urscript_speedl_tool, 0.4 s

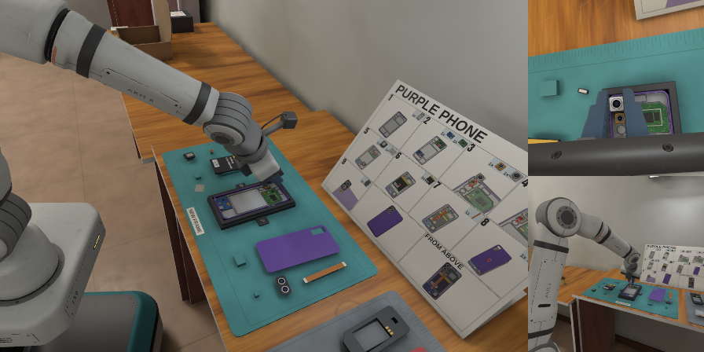R 54 468 541, 42 83 36, 43 16 -89, 14. Base. Camera 513, 4 66 75, 100 -6 0

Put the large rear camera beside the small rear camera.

speedl(in_tool([-0.003, 0.002, 0.005, 0.00, 0.00, 0.00]), a=5)
rq_move(225)
set_base([0.000, 0.000, 0.000])
